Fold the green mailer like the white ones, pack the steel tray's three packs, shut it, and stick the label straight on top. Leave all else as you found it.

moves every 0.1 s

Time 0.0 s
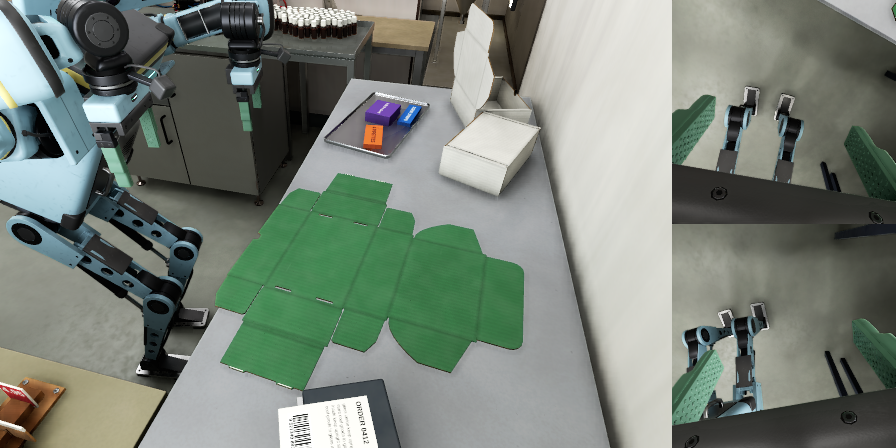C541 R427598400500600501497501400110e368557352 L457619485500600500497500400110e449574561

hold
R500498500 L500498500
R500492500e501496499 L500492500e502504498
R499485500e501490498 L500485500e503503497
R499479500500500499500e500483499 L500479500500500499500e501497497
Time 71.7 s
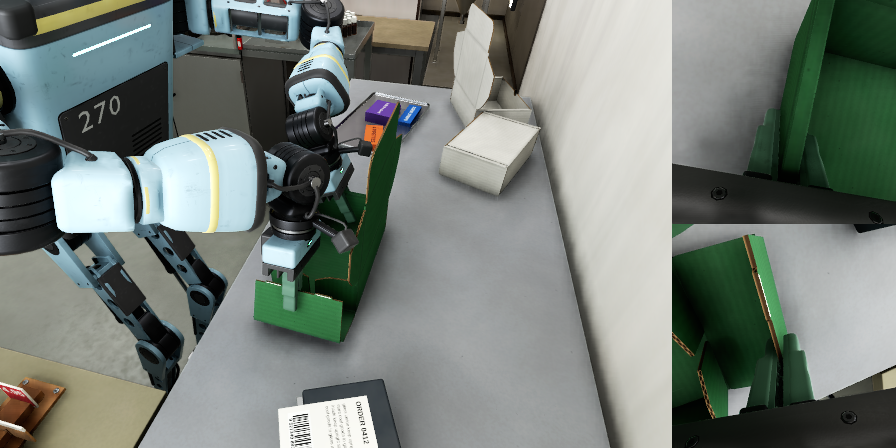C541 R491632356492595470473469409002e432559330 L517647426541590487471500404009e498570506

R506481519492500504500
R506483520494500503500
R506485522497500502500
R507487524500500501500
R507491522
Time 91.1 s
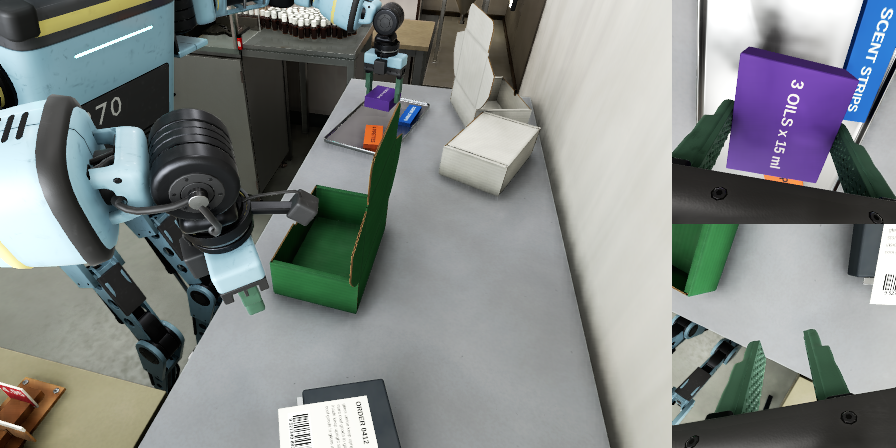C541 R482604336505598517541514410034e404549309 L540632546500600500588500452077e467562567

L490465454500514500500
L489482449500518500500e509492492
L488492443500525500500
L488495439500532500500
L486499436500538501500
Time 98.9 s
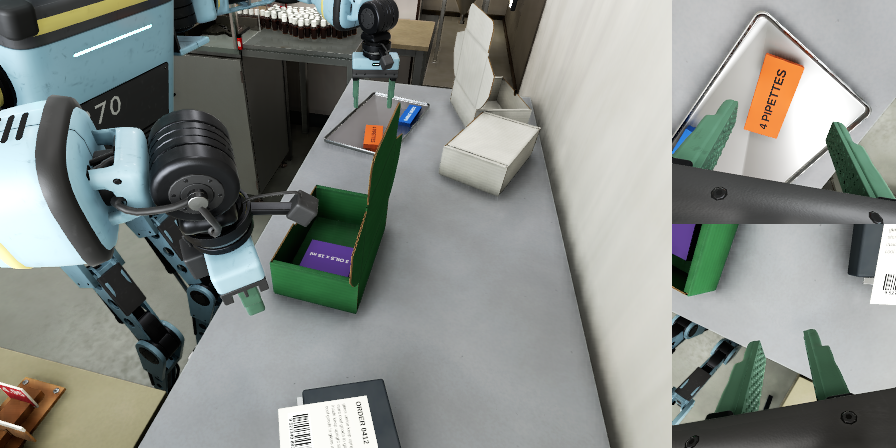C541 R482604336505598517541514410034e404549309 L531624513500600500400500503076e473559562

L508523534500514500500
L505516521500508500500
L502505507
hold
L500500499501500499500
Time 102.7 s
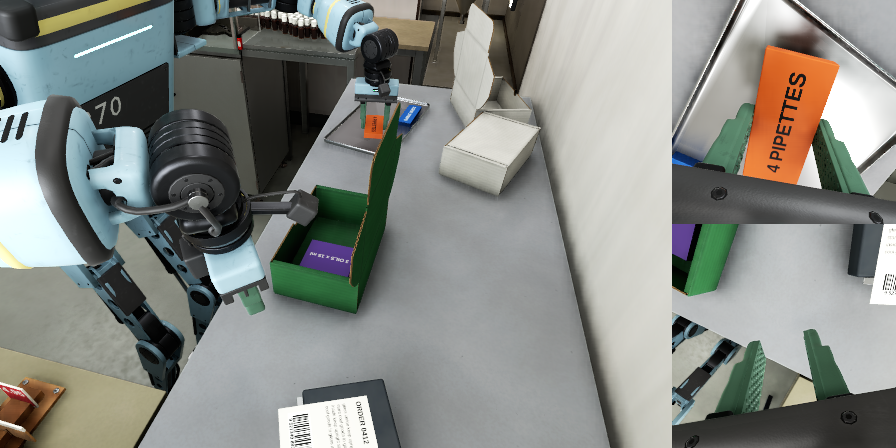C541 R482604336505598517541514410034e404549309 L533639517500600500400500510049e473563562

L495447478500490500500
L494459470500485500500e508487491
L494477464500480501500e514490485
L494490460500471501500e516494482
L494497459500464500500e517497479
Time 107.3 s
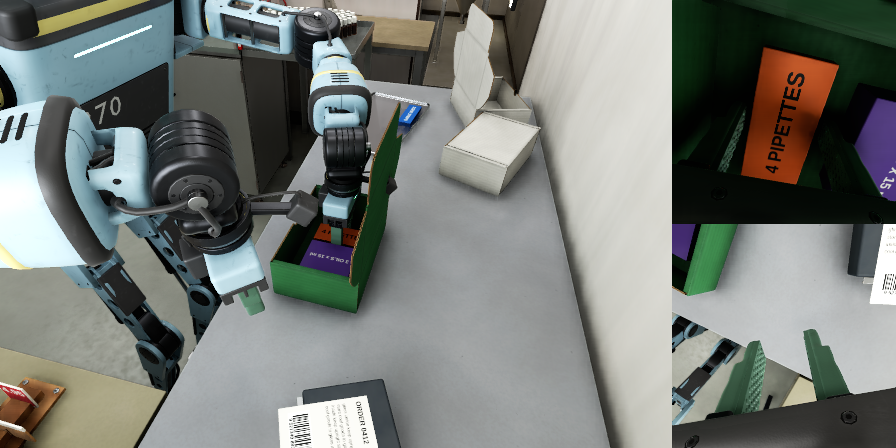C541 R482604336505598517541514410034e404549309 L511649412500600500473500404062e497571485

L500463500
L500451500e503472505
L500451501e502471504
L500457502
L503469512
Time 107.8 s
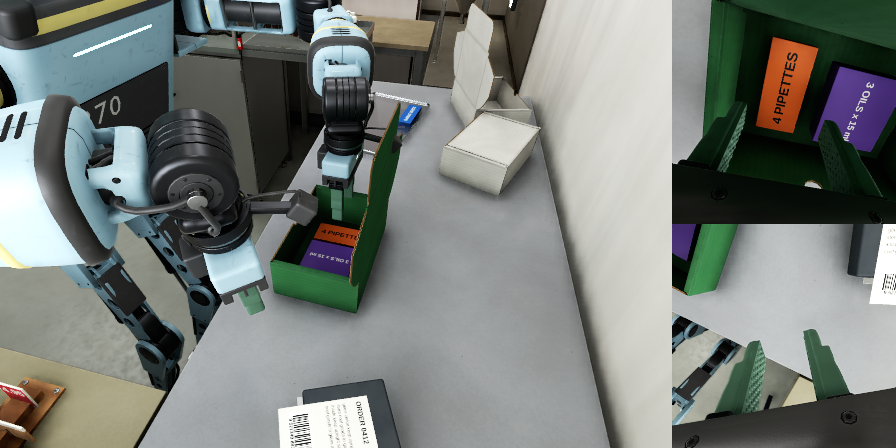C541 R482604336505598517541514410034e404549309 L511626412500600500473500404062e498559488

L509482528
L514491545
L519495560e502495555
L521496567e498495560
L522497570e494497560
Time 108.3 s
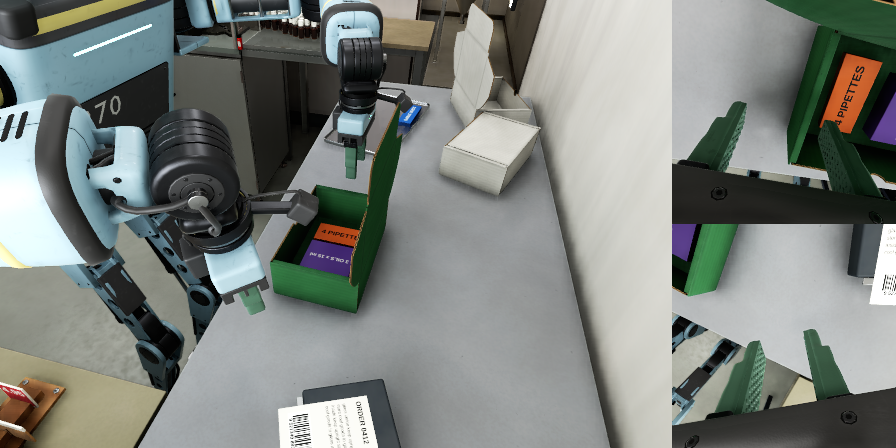C541 R482604336505598517541514410034e404549309 L518620438500600499473500404062e498555512

L522499568e490500557
L523499565e486501552
L524500563501494500500e484501545
L525501562501485500500e484502539
L525502560500477500500e483503536
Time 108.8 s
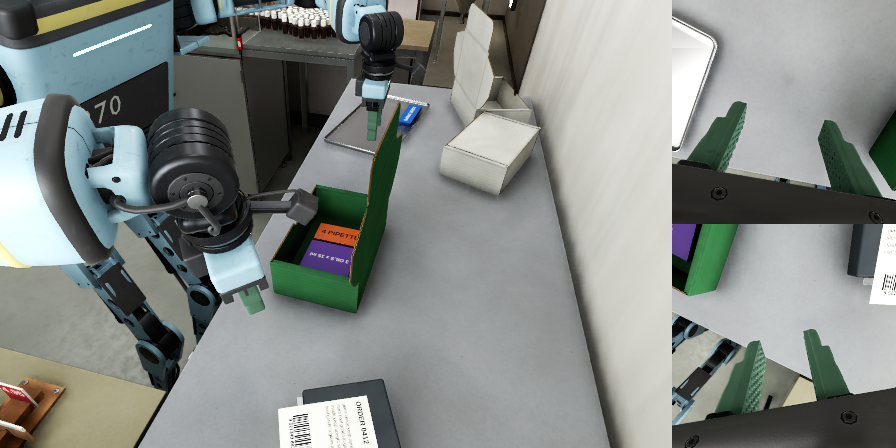C541 R482604336505598517541514410034e404549309 L530620474500600500483500401062e490556540

L527501561500468500500e484503531
L528500560500462500500e485502525
L527501558500460500500e487503520
L526501557500459500500e490502515
L525503556501460501500e493502510
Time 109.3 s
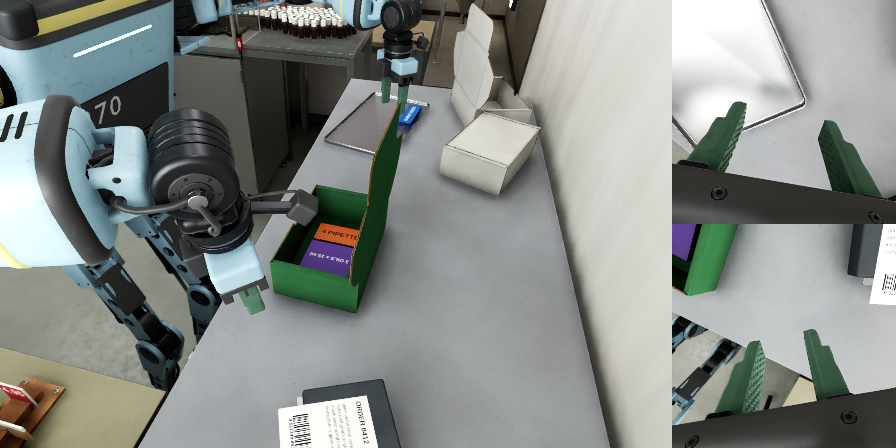C541 R482604336505598517541514410034e404549309 L544620507500600499551500414062e481557553

L524502553501466500500e496501506
L523502550500472500500
L521505545500479500500
L519511542500483500500
L517517537501486499500
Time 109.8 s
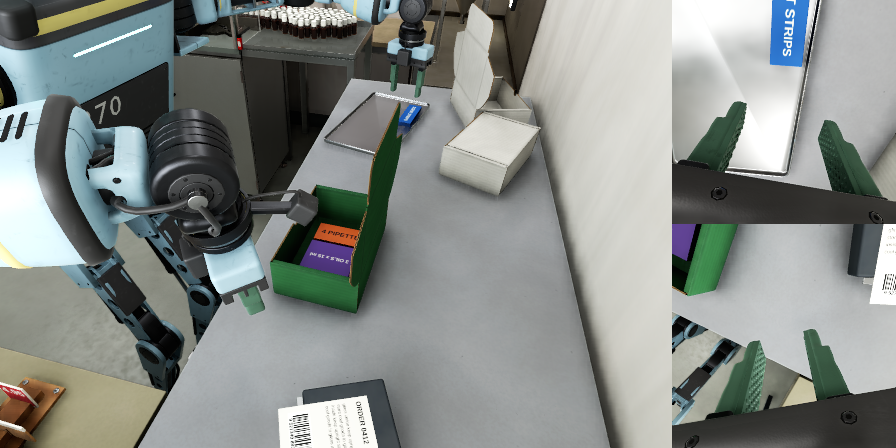C541 R482604336505598517541514410034e404549309 L555623534499600499586500449062e481559554

L517521535501488499500
L513517526500492499500
L506508512
L501502502
hold
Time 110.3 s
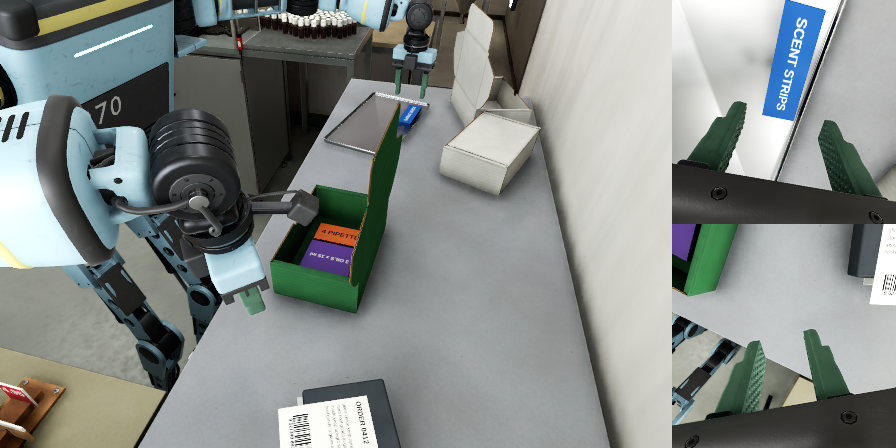C541 R482604336505598517541514410034e404549309 L560630545500600500592500460062e483563551

hold
L504516507501500500497
L508531514
L507534514500499500497
L505526509
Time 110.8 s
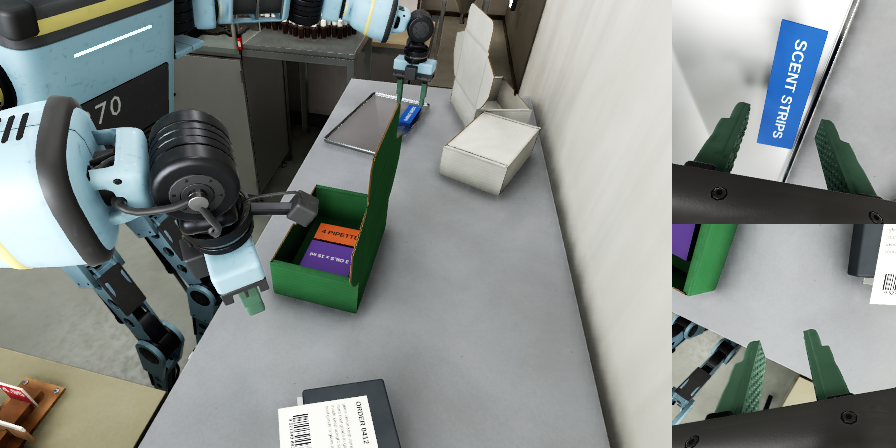C541 R482604336505598517541514410034e404549309 L561640549500600500592500460056e486568546

L502518504500500500497
L500513501
L500509500500500500497
L501507500
L501503500500500500497
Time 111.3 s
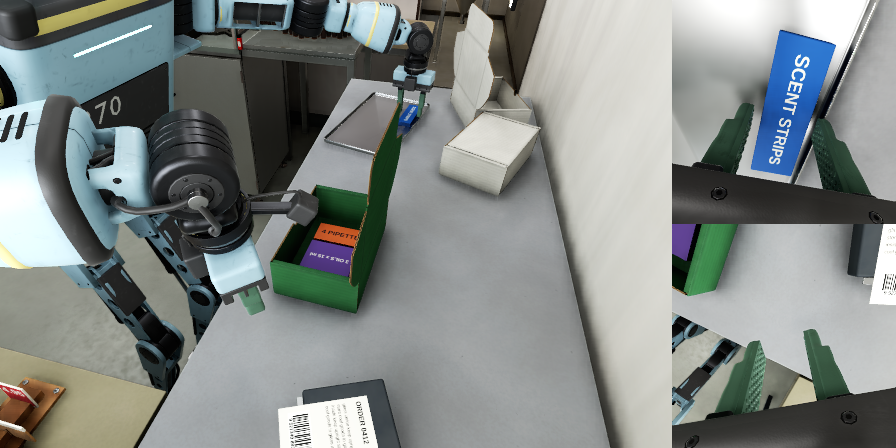C541 R482604336505598517541514410034e404549309 L562647550500600500592500460050e488573541

hold
L500500500500500500497
hold
L500500500500500500497
hold
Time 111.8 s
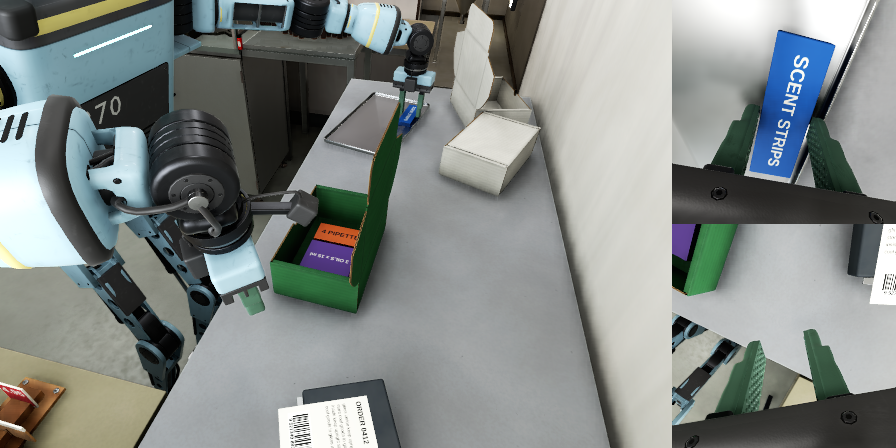C541 R482604336505598517541514410034e404549309 L562647550500600500592500460041e488573541

L500500500500500500497
hold
L500500500500500500497
L500501500
L500502500
L500503500
hold
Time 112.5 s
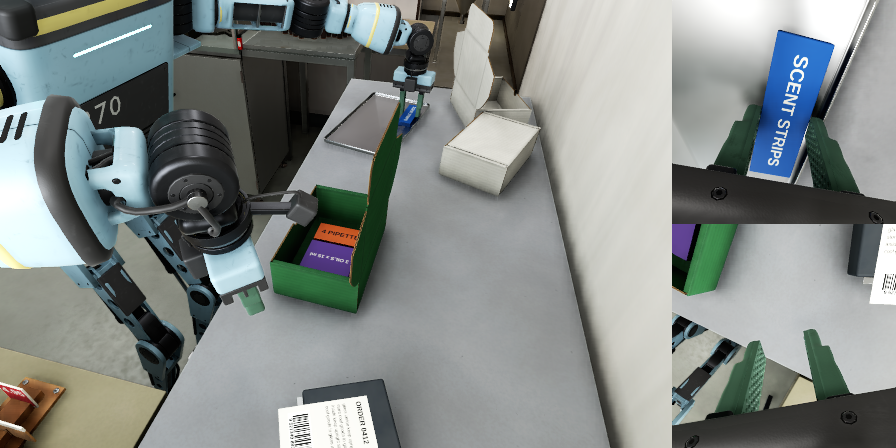C541 R482604336505598517541514410034e404549309 L562647550500600500592500460039e488573541

hold
L496503502
L493503504
L490503506e492493517
L490503505
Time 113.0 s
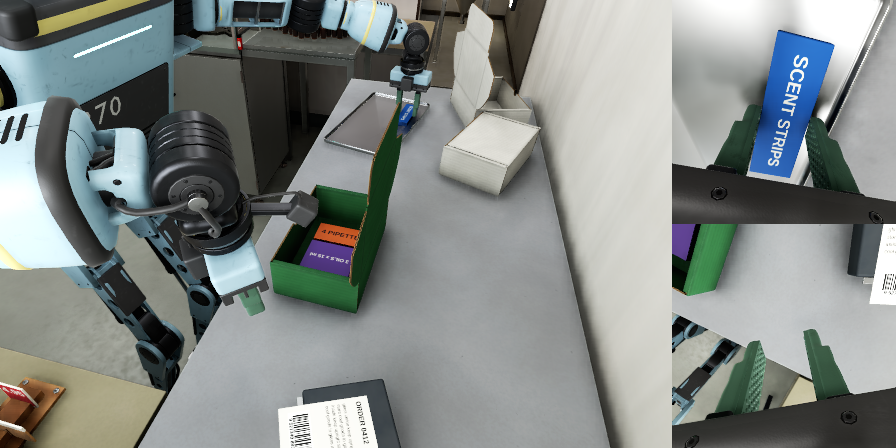C541 R482604336505598517541514410034e404549309 L559647552500600500592500460039e486571546

L491503504
L494502503
L497498502
L499494501
L501492499
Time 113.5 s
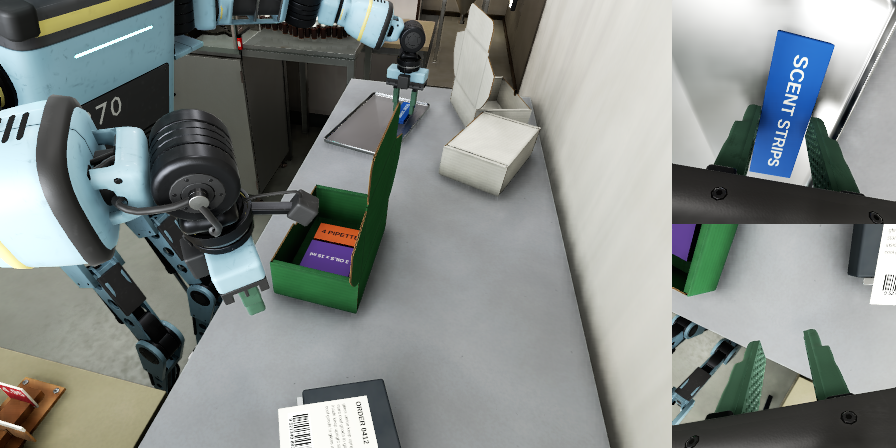C541 R482604336505598517541514410034e404549309 L557646553500600500592500460039e483569550

L500493499
L500494500
L500495501500500500512
hold
L500500500
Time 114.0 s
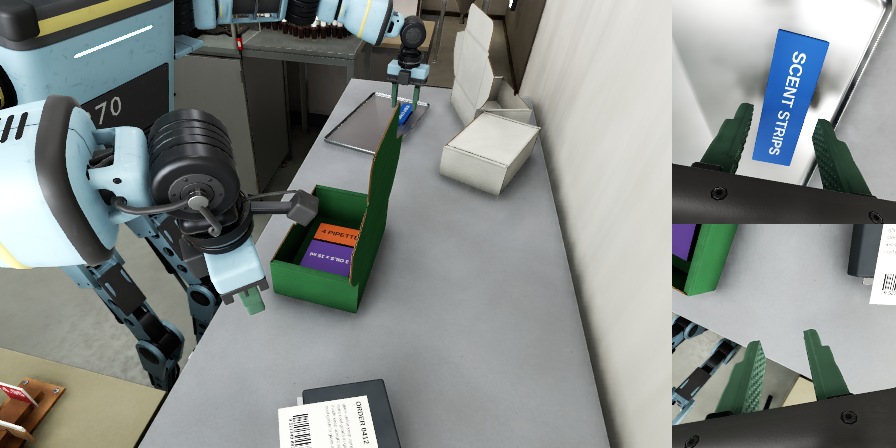C541 R482604336505598517541514410034e404549309 L558643552500600500592500460051e483568550

L500506500
L500512500
L500514500
L500512499
L500507499
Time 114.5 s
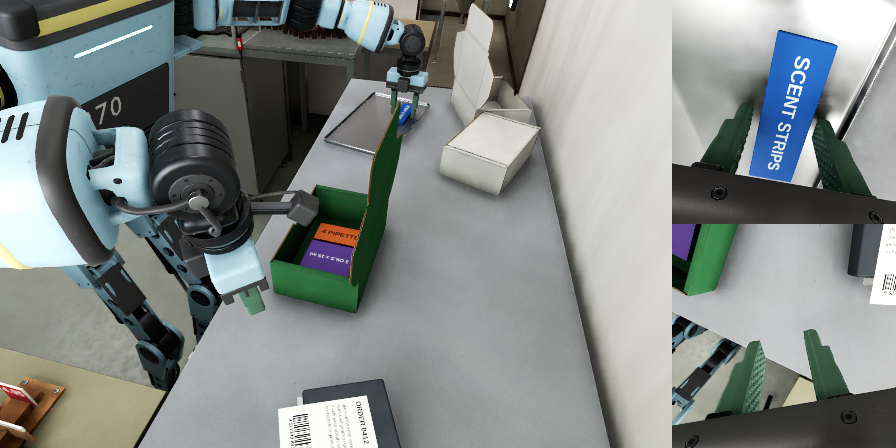C541 R482604336505598517541514410034e404549309 L557649552500600500592500460051e484571549

hold
hold
L500500500500500500497
hold
L500500500501500500497
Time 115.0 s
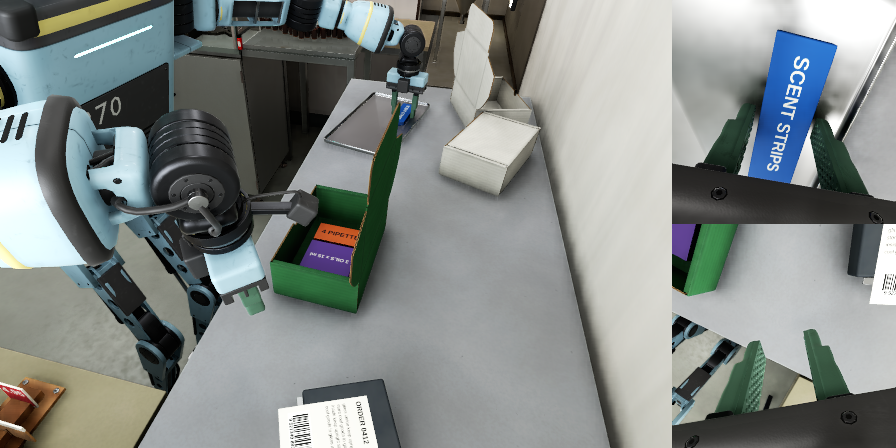C541 R482604336505598517541514410034e404549309 L558649552500600500592500460048e484571548

hold
L500500500500500500497
hold
L500500501500500500497
hold
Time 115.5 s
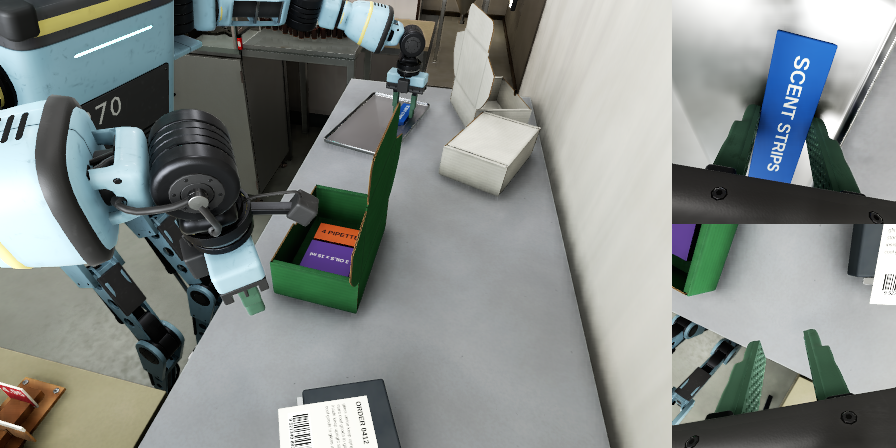C541 R482604336505598517541514410034e404549309 L558649552500600500592500460040e484571549

L500500500500500500497
hold
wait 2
L500492500
L500483500
L500474499
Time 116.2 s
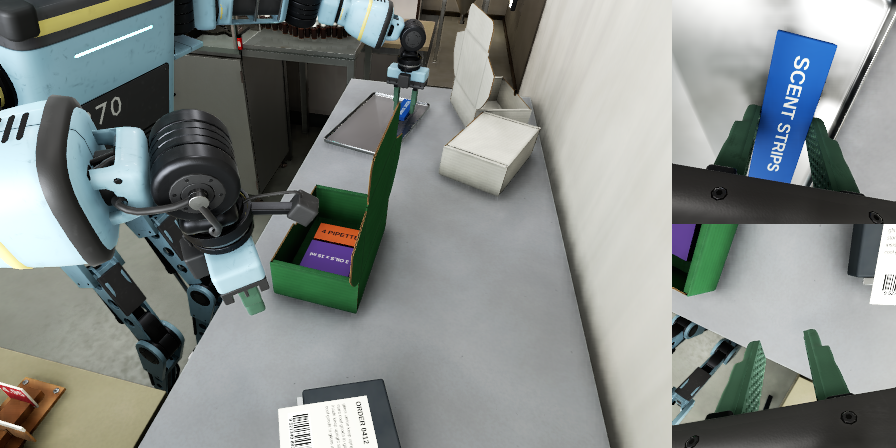C541 R482604336505598517541514410034e404549309 L558644552500600500592500460039e483569550

L498469496500501500500
L493459484500505500500e491479515
L488452470500509500500e489476516
L484461461500512500500
L482476456500515500500
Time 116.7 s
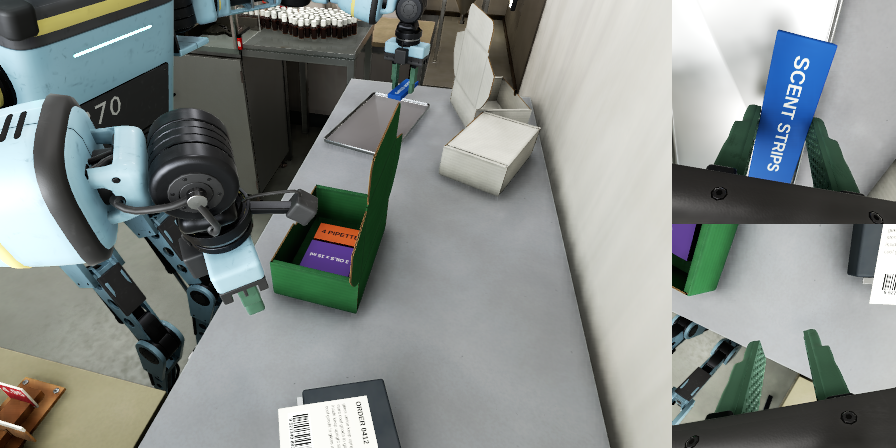C541 R482604336505598517541514410034e404549309 L552623538501600501585500447039e478559557

L480489450500521501500
L479494445500528501500
L476497441500534501500e504495494
L474498437500538500500
L474498434499540500500
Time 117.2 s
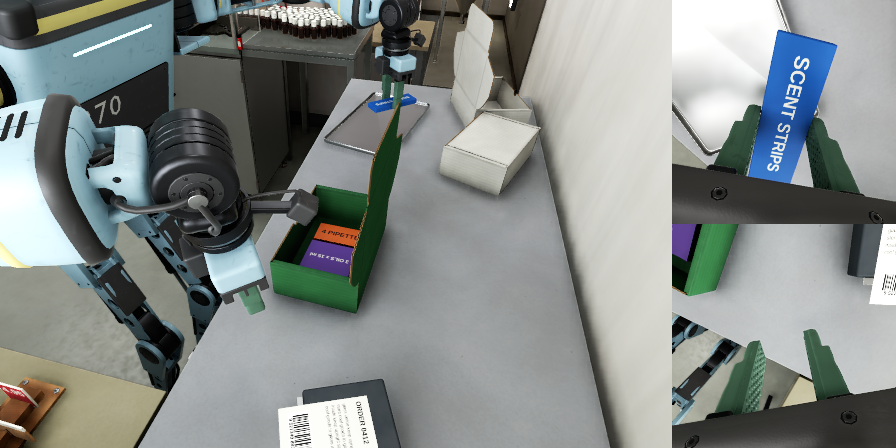C541 R482604336505598517541514410034e404549309 L541621506501600501540500408039e479557555

L473500433500541501500
L474499433500537500500e518496473
L474499431500534500500e519495468
L474499433500527501500e520496462
L475499434499519501500e519497458
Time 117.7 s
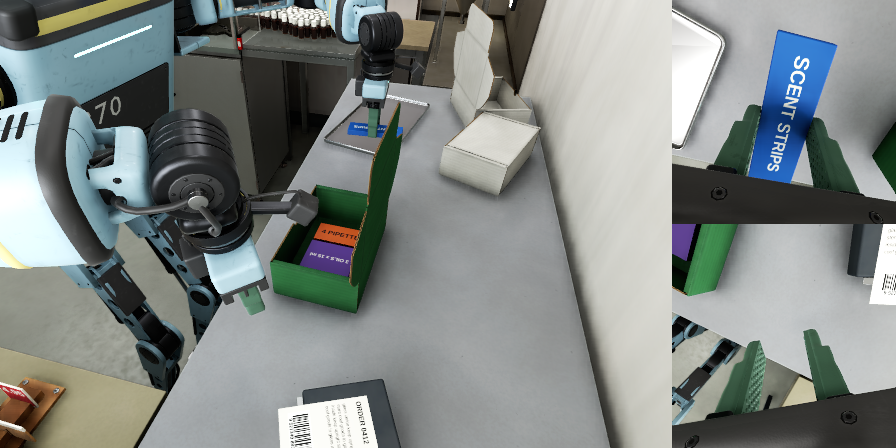C541 R482604336505598517541514410034e404549309 L527620469500600501479501402039e490556539

L478500437499510500500e517498455
L479500438500504500500e514499453
L480501441500501500500e512500450
L481502441e508501450
L481503442e505502449
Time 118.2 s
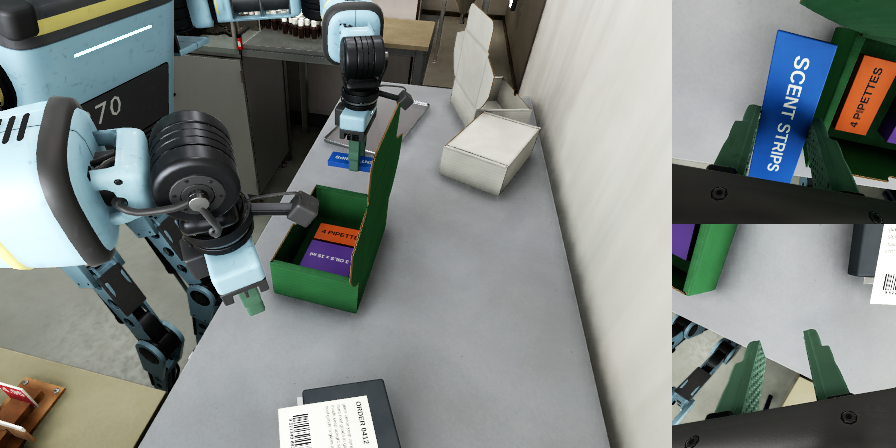C541 R482604336505598517541514410034e404549309 L517621436500600501472501404039e498556513

L482502442e502502447
L483505444e498504447
L484504447e495504450
L490501468
L496502490
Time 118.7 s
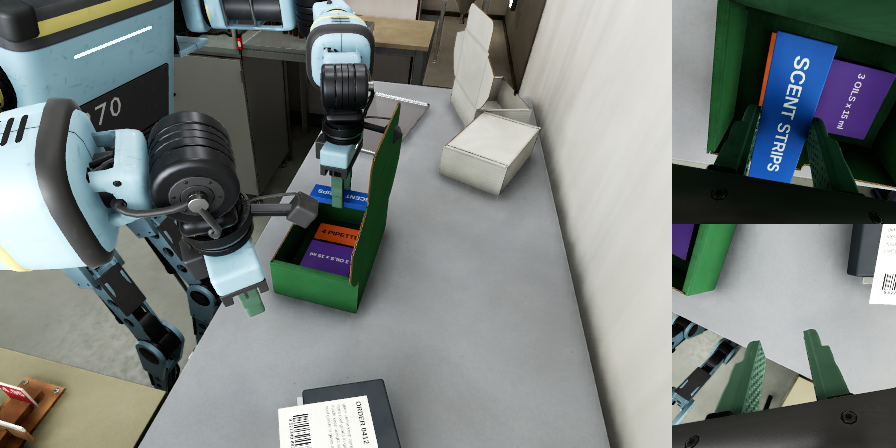C541 R482604336505598517541514410034e404550309 L510623411500600501472501404039e498557487

hold
hold
hold
hold
L500508501
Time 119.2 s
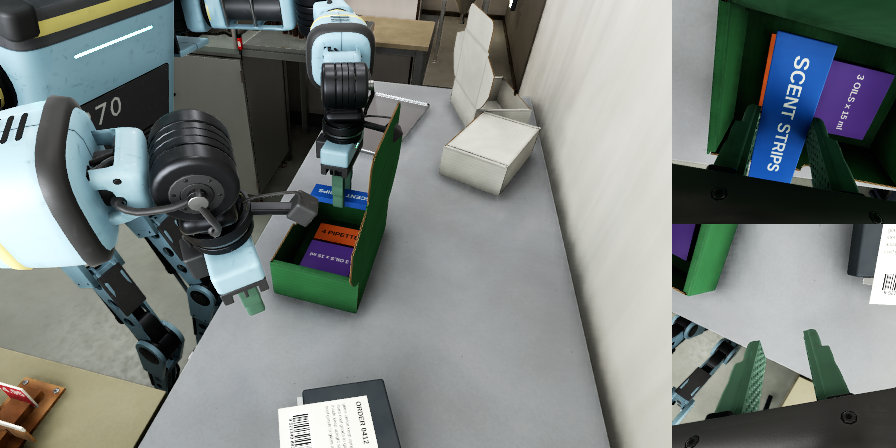C541 R482604336505598517541514410034e404549309 L510623411500600500472500404039e498557487

L500517502
L500526502
L501532501
L500535500
L500533500e498515496
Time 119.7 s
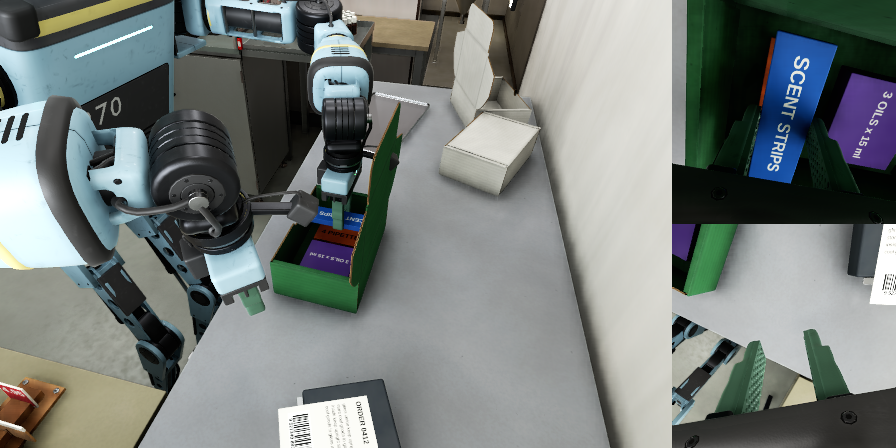C541 R482604336505598517541514410034e404550309 L510639412500600500472500404039e498565487

L500525500
L500516500
L500510500
L500506500
hold
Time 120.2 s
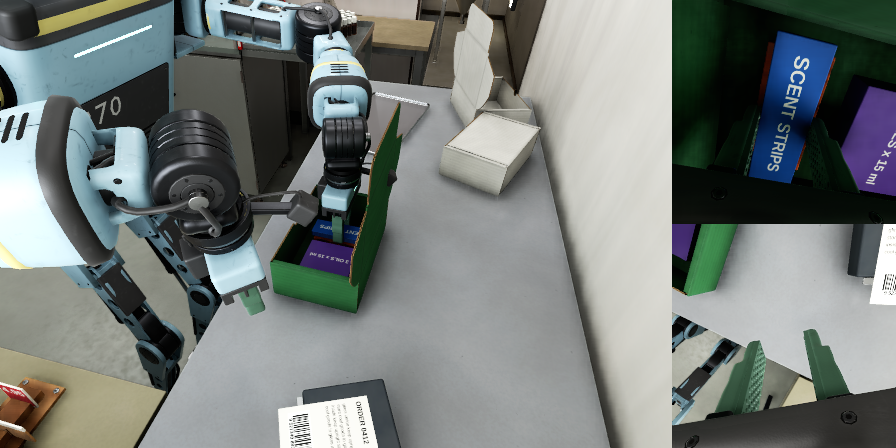C541 R482604336505598517541514410034e404549309 L510646412500600500472500404039e497569486

L500501500
hold
hold
L500502500
L500503500500500500513
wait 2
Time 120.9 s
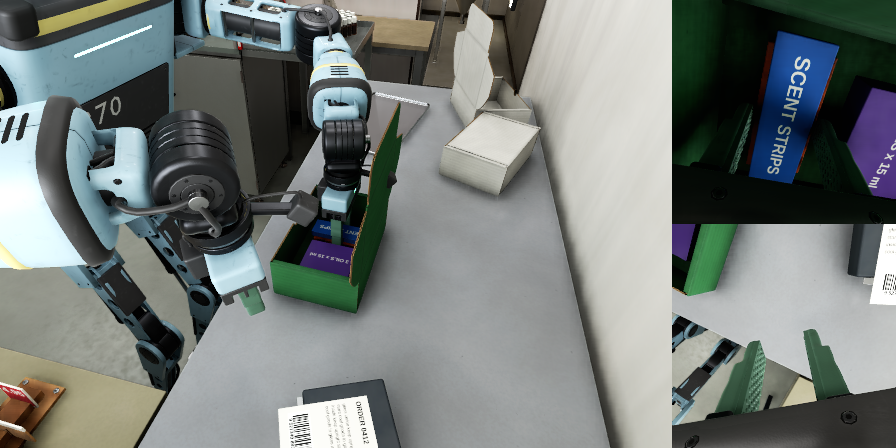C541 R482604336505598517541514410034e404549309 L510647412500600500472500404052e497570485

hold
L500498500
L500491500
L500482500
L500471500
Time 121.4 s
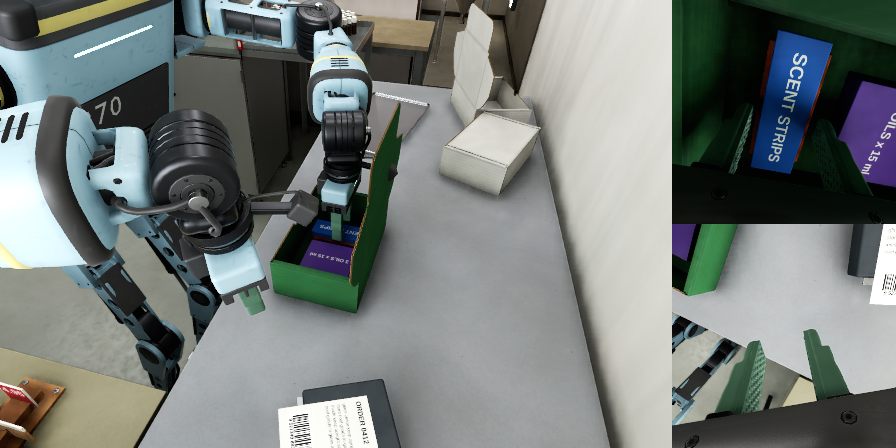C541 R482604336505598517541514410034e404549309 L510643412500600500472500404052e497568486

L500463500
L500456500e501475504
L500454502500501500497e501473506
L501458510498507500500e502477517
R501499502500499500503 L503466521496514500497
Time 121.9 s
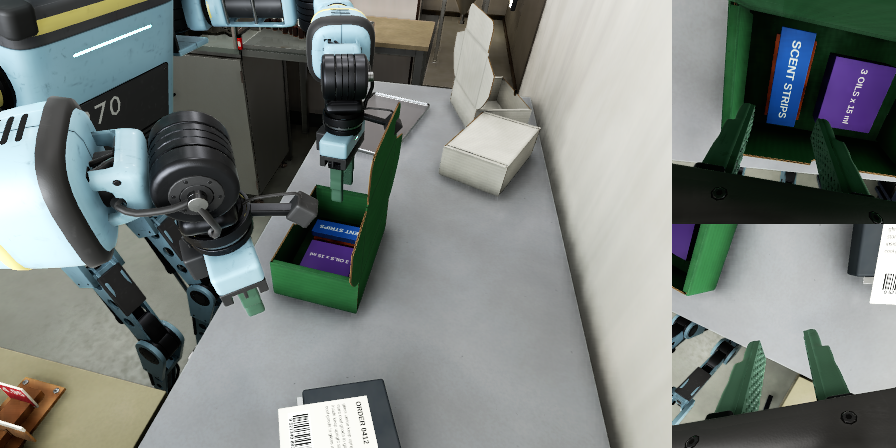C541 R482604336505598517541514410034e404549309 L511618415501600498465498406046e498556491

R505491511500496498500 L507469533493523499500
R509485522499493496500 L509474542490530498497
R515475535499489493500 L510476547488535498500
R520467546500485491504e517485511 L509479546488537498497e492501561
R523463552500482489500e522483515 L509482539489536497500e489502551
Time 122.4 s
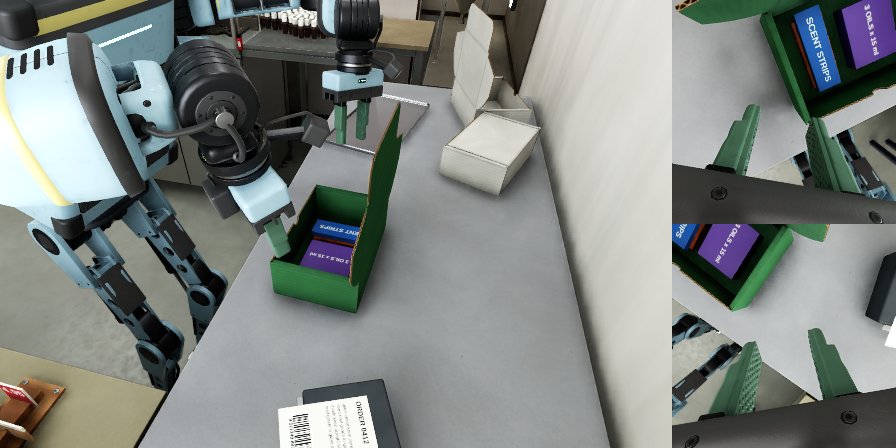C541 R488594351511598519556509418041e409545313 L514606436498598480422486438040e496554522

R525463553500481489500e525484518 L510485531489533497497e489505539
R528463553500480489500e527485522 L511487521490530497500
R529466552500480489504e530488525 L513491511490527497500
R531469548500480489500e531490528 L521490499488527495500
R533477541499481490500e529493529 L531490490487527494500
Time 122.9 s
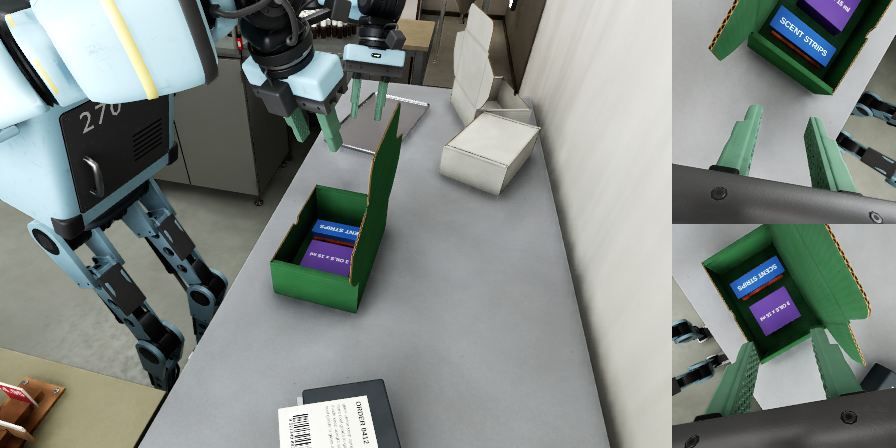C541 R502575379523594526583495445045e424538326 L522599445489592463401486492037e492557534

R535486531499483491500e528498529 L538491484486526493500
R537494521499484493500e526502529 L539494482486524493497
R540498512498486494500 L529496486490517494500
R539499508498488495500 L517498492494510496500
R524499505499493497500 L508498497497505498500
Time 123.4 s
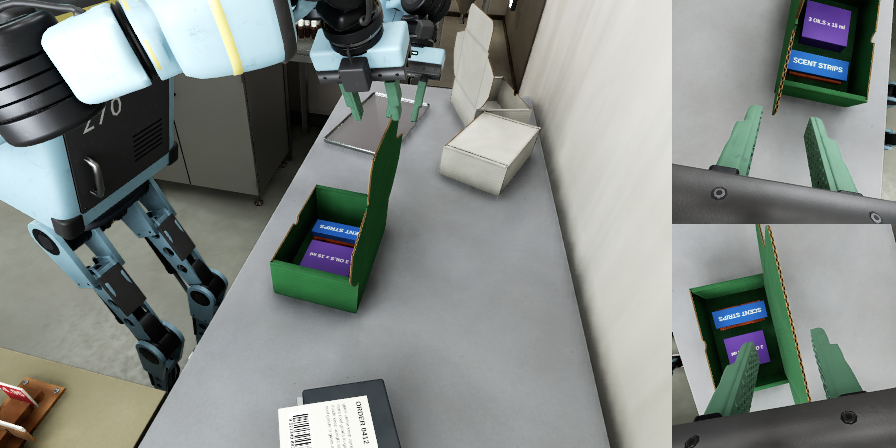C541 R524571392525591531595483473045e439538345 L539596439482585450405499531036e496560523

hold
R500499499500500499500
hold
hold
hold
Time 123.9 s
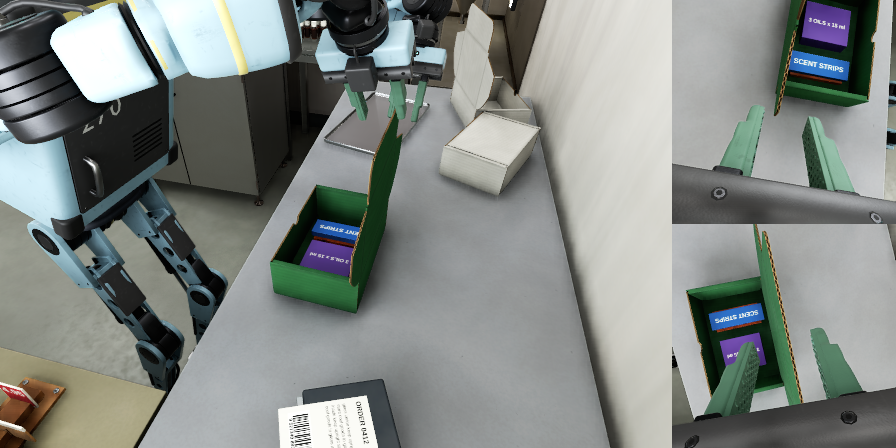C541 R524570392526591532595482473045e440539347 L539596438482585450405499531034e496560522

L500500500
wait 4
R500499500
hold
hold
hold
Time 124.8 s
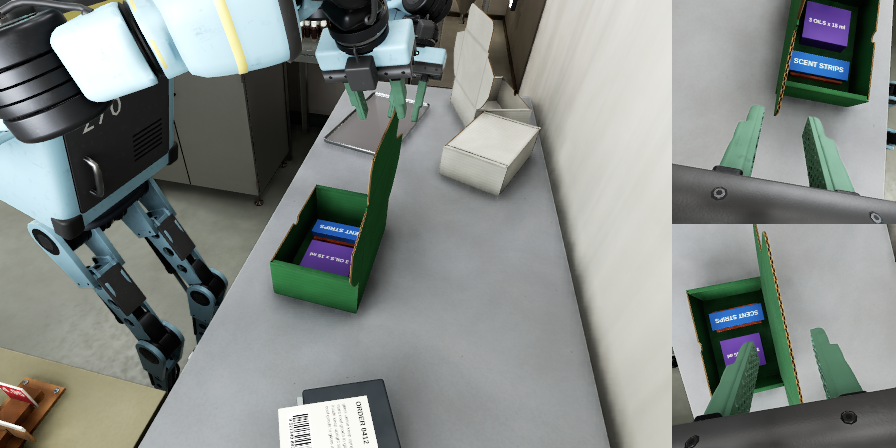C541 R524570392526591532595482473045e440538347 L539595438482585450405499531034e496560522

R502514499501500505490 L500509494500500501497
R504527498503500510481 L499518489501501501500
R504533498504500512500 L500521488501501501495
R502529499504500510487 L500517490500500501489
R500525500503500508500 L497514492
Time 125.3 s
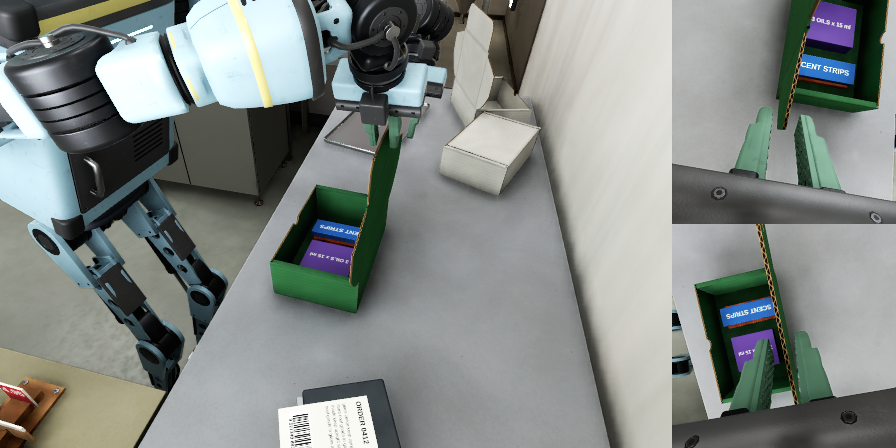C541 R526582391512593536596498473018e445545353 L539603434481585450405497532020e497564518

R499519500502500506482 L496511494500500500480
R499510500 L498506496
R499504500500500501500
hold
R500504500499500500500
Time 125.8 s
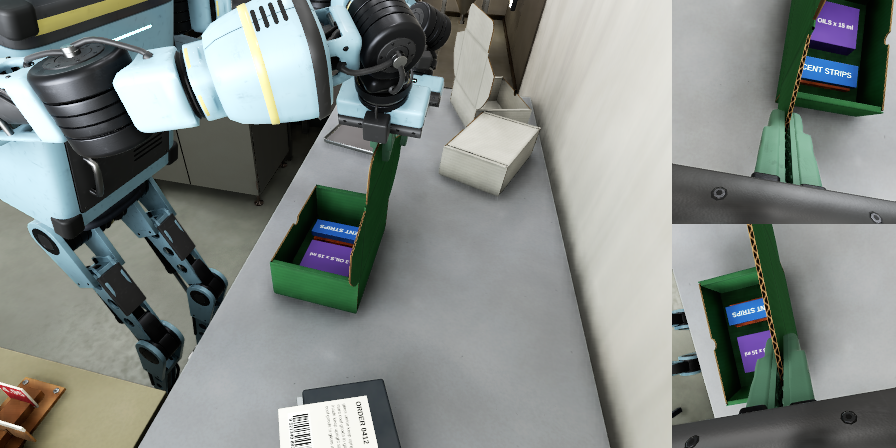C541 R525586391507592537596504473002e446548356 L538606432481585450405498532002e497565517

R499504500497500495500e492497484
R498504500495500488500
R496504501494500485500
R496504501493500482500
R496504501492501478500
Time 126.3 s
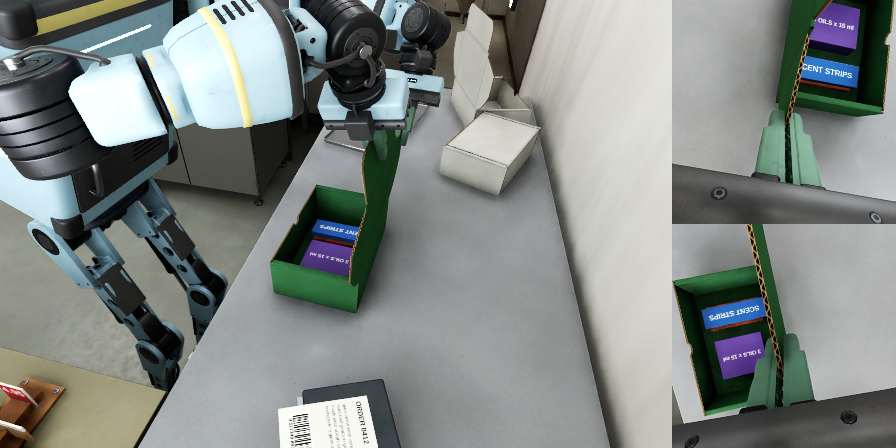C541 R524587392528591531594480473002e439547341 L538606432481585450405498532002e497565517

R496503501491501476500
R496504501491501475500e477494474
R496504501491500473500e479490479
R495504501491500474500
R496505501491500475500
